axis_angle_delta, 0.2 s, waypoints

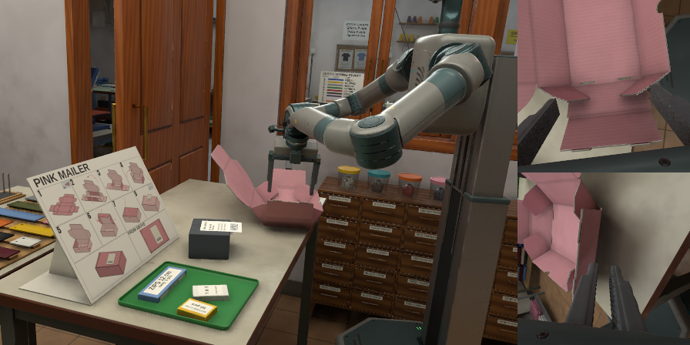R 512 -286 110, 0 74 -67, 0 -67 -74, 16. L 513 134 145, 2 -34 -94, -100 -3 -1, 122. Base. Camera 565 1509 535, 4 -97 -24, -100 -5 6

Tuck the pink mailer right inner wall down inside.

right position: 0.0 0.0 0.0; rotation: -0.28 0.27 -0.92 0.2
left position: 0.0 0.0 0.1; rotation: 0.79 0.15 -0.60 0.2
base: 0.0 0.0 0.0
